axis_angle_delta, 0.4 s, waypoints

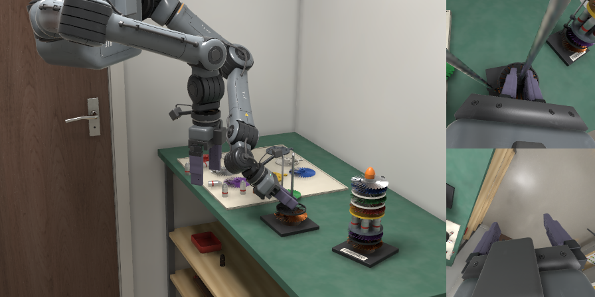R 463 -266 309, 0 0 -100, 0 -100 0, 94. L 558 147 79, 70 32 -64, 41 -91 0, 19. Base. Camera 1068 -1631 893, -36 87 -33, 92 38 0

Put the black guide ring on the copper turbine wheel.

right position: 0.1 0.0 0.0; rotation: 0.75 -0.61 0.25 0.1
left position: 0.1 0.1 -0.6; rotation: -0.11 0.96 -0.27 0.2; gripper: 3.4
base: 0.0 0.0 0.0
